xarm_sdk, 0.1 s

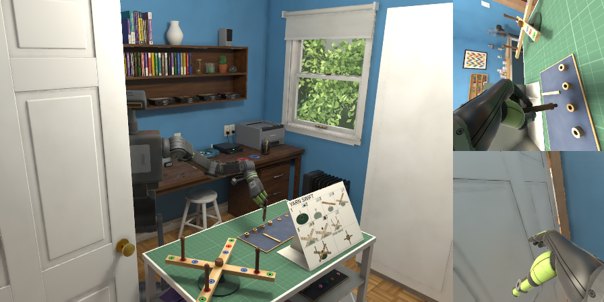R 390 -281 536, 70 51 -50, 69 -66 29, 96, tips 15 -12 123, 21 106 124, 4 106 125, -13 107 122, -28 104 102. L 289 620 145, 26 54 -80, -90 43 1, 2, tips 15 -34 124, 16 -57 125, 7 -44 66, -10 -41 58, -21 -40 53. Base. Camera 1803 33 886, -93 24 -27, 25 97 1
right.set_servo_cartesian([390.1, -281.0, 535.7, 149.9, -54.7, 71.5])
right.set_gripper_position(850)
right.move_thumb(14.9, -12.0, 123.1)
right.move_index(21.1, 105.6, 124.2)
right.move_middle(3.9, 106.3, 125.3)
right.move_ring(-12.5, 106.7, 121.6)
right.move_little(-28.1, 104.4, 102.2)
left.set_servo_cartesian([288.9, 619.7, 145.0, 179.6, 37.0, -115.8])
left.set_gripper_position(15)
left.move_thumb(14.8, -34.0, 124.0)
left.move_index(15.9, -57.3, 124.9)
left.move_middle(6.6, -44.0, 66.1)
left.move_ring(-9.6, -40.8, 57.9)
left.move_little(-21.4, -40.3, 53.0)
base.move(0.0, 0.0, 0.0)

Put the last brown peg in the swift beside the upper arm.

right.set_servo_cartesian([390.4, -281.0, 535.7, 150.1, -54.7, 71.3])
left.set_servo_cartesian([324.8, 579.4, 152.3, 180.1, 36.7, -118.1])
left.set_gripper_position(0)
left.move_thumb(16.3, -44.1, 121.0)
left.move_index(17.3, -48.4, 122.1)
left.move_middle(6.6, -44.0, 63.4)
left.move_ring(-9.6, -41.7, 56.1)
left.move_little(-21.4, -41.2, 51.1)
base.move(0.0, 0.2, 0.0)
